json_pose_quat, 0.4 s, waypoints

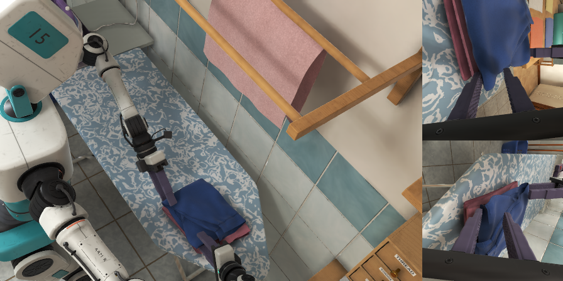R 411 -422 72, 7 81 -58, 6 58 81, 38. L 388 -247 67, 8 -78 -62, 7 -62 78, 40. Base. Camera -20 -817 1361, 40 44 -80, 84 -52 14
{"right": {"position": [0.411, -0.422, 0.072], "rotation": [0.019, 0.044, 0.888, 0.457], "gripper": 0.038}, "left": {"position": [0.388, -0.247, 0.067], "rotation": [0.434, 0.899, 0.049, 0.019], "gripper": 0.040}, "base": [0.000, 0.000, 0.000]}

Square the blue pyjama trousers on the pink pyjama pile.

{"right": {"position": [0.411, -0.428, 0.075], "rotation": [0.019, 0.044, 0.888, 0.458], "gripper": 0.050}, "left": {"position": [0.388, -0.240, 0.072], "rotation": [0.435, 0.899, 0.049, 0.019], "gripper": 0.050}}
